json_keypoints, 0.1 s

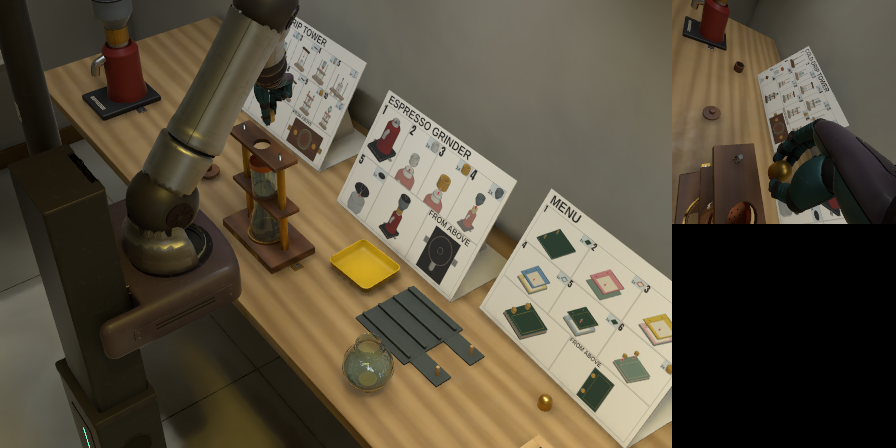R 462 330 307, 0 0 -100, 61 80 0, 18, tips 15 28 124, 24 61 125, 6 62 125, -10 42 56, -22 42 51. Base. Camera -359 -1049 1377, 44 61 -65, 81 -59 0
{"arm": {"points": [461.8, 330.4, 427.1, 450.4, 314.7, 307.1, 473.6, 345.3, 307.0], "thumb": [15.4, 27.9, 124.2], "index": [24.3, 61.2, 125.1], "middle": [5.5, 61.6, 125.0], "ring": [-10.3, 41.9, 56.1], "little": [-21.5, 41.7, 51.3]}, "base": [0.0, 0.0, 0.000]}

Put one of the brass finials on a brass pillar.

{"arm": {"points": [423.2, 356.4, 435.5, 417.3, 345.8, 315.6, 429.3, 366.0, 315.5], "thumb": [17.2, 44.3, 119.2], "index": [22.6, 53.3, 122.8], "middle": [5.4, 53.3, 121.4], "ring": [-10.5, 42.1, 55.9], "little": [-20.9, 41.1, 52.0]}, "base": [0.0, 0.1, 0.000]}
